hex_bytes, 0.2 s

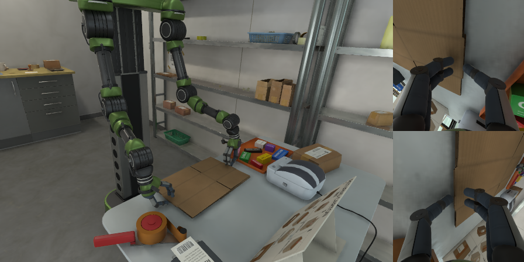R -99 635 760, 56 75 35, 44 -63 64, 20, tips 0 -19 146, 12 18 146, -12 18 146. L 214 642 1079, -19 86 -47, 68 46 57, 17, tips 0 17 145, 12 -17 146, -12 -17 146. Base. Camera 666, 1 39 92, 100 -4 0

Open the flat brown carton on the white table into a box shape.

7FE81F825800800800D628008008008008008008008008008007E3806800800800D9F80080C801800800800800800800800800800
